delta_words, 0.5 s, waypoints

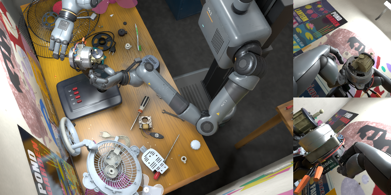R -293 988 574, -29 82 -50, -11 -54 -83, 4, tips 17 35 123, 24 55 124, 6 57 124, -13 41 67. L -184 1015 530, -88 -32 34, 23 35 91, 6, tips 17 -30 107, 25 -62 109, 6 -44 74, -13 -40 66. Base. Camera 1384, 3 93 38, 100 -4 0

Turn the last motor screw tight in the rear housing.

R right 0 close 4t504531486i499485493m500485492r500500495 L right 0 tipaway 0t500500500i500500500m500500500r500500500 B500500500
